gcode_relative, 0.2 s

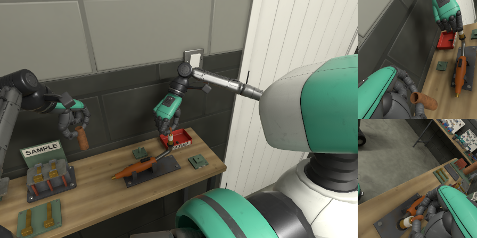R 518 71 151, 0 -1 -100, -40 91 -1, 0, tips 18 35 106, 19 56 106, 7 44 72, -10 40 64, -21 39 57. L 528 352 242, 0 0 -100, -70 72 0, 8, tips 18 -31 108, 18 -63 109, 6 -45 63, -10 -43 56, -22 -42 51. Base. Camera -53 342 639, 73 -39 -56, -47 -88 1

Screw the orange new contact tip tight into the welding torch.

T1 G91 G1 X1.1 Y-0.6 Z0.4 A0.1 B-0.1 C-23.8 S0.0
T1 M100 (thumb) 0.3 -0.2 1.2
T1 M100 (index) 0.2 -0.5 0.9
T1 M100 (middle) 0.1 0.1 -2.5
T1 M100 (ring) 0.1 -0.1 -2.4
T1 M100 (little) 0.7 0.1 -2.5
T2 G91 G1 X0.0 Y0.0 Z0.0 A0.0 B0.0 C0.0 S0.0
